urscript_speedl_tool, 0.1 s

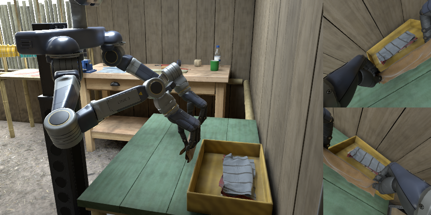R 86 420 888, 2 100 8, 98 0 -21, 0, tips 15 40 125, 21 53 126, 3 49 125, -12 47 122, -28 49 109. L 135 419 1078, -3 100 -7, -95 0 31, 0, tips 15 -39 125, 19 -53 126, 4 -49 125, -13 -47 121, -28 -49 109. Base. Camera 580, -1 30 95, 100 2 0

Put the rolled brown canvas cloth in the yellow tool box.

speedl(in_tool([-0.093, 0.107, 0.002, 0.00, 0.00, 0.00]), a=5) # right
rq_move(255) # right
set_thumb([0.000, 0.000, 0.000]) # right
set_index([0.000, 0.000, 0.000]) # right
set_middle([0.000, 0.000, 0.000]) # right
set_ring([0.000, 0.000, 0.000]) # right
set_little([0.000, 0.000, 0.000]) # right
speedl(in_tool([0.073, -0.120, 0.008, 0.00, 0.00, 0.00]), a=5) # left
rq_move(255) # left
set_thumb([0.000, 0.000, 0.000]) # left
set_index([0.000, 0.000, 0.000]) # left
set_middle([0.000, 0.000, 0.000]) # left
set_ring([0.000, 0.000, 0.000]) # left
set_little([0.000, 0.000, 0.000]) # left
set_base([0.000, 0.000, 0.00])
